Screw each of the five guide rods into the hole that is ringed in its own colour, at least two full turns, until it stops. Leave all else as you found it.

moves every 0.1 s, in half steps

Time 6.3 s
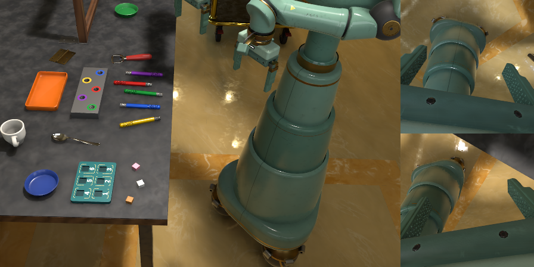C545 R506675548500600501436500576110e514591613 L549680488499600500436500577110e621621476

hold
R499502502500502500500
R492516502502510504500
R482536505505522510500e501516484
R473558509507534519500e501522472
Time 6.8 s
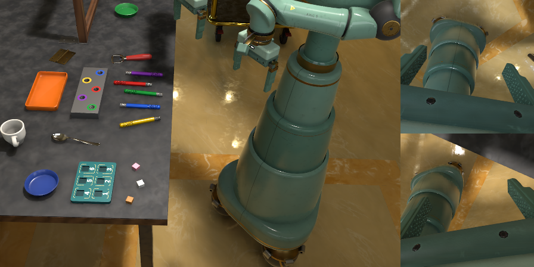C545 R503681549495600504445494583110e514593611 L549680488499600500436500577110e620621476

R462574511509542527500e504530464
R455584511506546535500e506538454
R447586511501546543500e508540448
R442578505496544550500e509538439
R438566496490536553500e509534434
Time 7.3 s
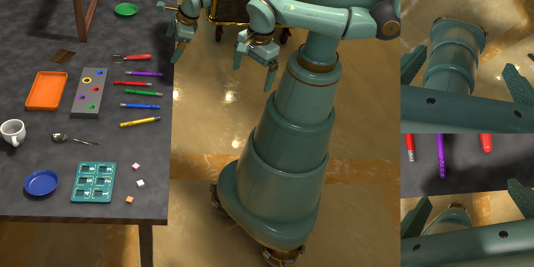C545 R490703551463592514488480597110e516602598 L549680488499600500436500577110e620621476

R437548483483524551500e509530434
R439532473478514548500e510526437
R444518466477508542500e508520443
R453506465478502534500e506514454
R467500469483498522500e503508466
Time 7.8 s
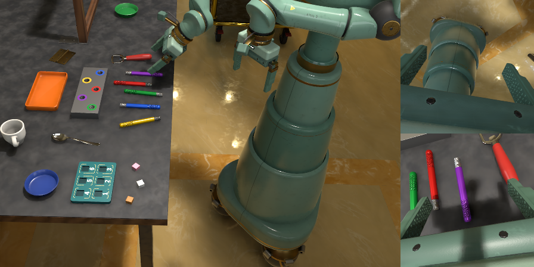C545 R475709544433574505503497600110e518608582 L549680488499600500436500577110e620621476

R481498478489498514500e502504478
R490498489
hold
hold
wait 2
R502498501 L500502500
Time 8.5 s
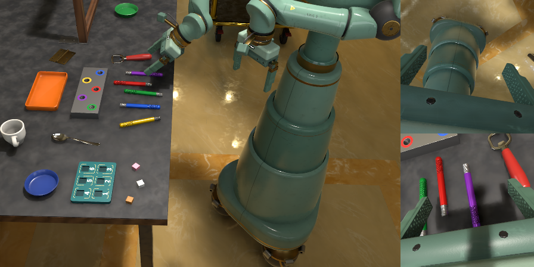C545 R473709542429571502502500600110e518609579 L549680488499600500436500577110e620621476

Re496502509 L502506501e500508500
L502510501e502512501
Re492506512 L501512498e502514501
Re490506512 L500514500e500516500
Re490508515 L500518500e500520500
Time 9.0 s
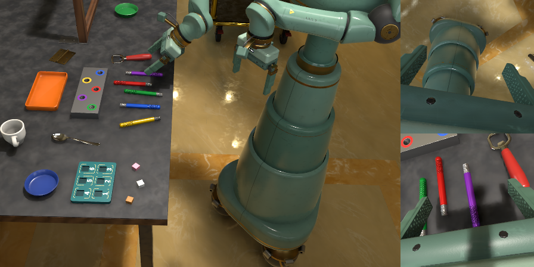C545 R473709542429571502502500600110e516610582 L549683488499600500436500577110e621624476

Re489510517 L500520500e500522500
Re488512518 L500522500e500524500
Re488512518 L500524500e500526500
Re487514520 L500528500e500528500
R498498499e487516520 L502530501e500532500
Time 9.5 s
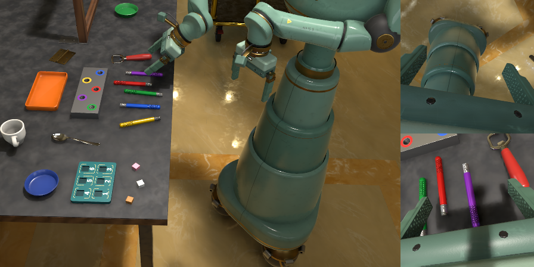C545 R473709542430571502502500600110e513614586 L549689488499600500436500577110e620631476

Re486518522 L502532501e501534498
R500498500e486518522 L500534500e500536500
Re486520522 L500536500e500538500
Re487520520 L500538500e500540500
Re487522520 L500540500e500542500
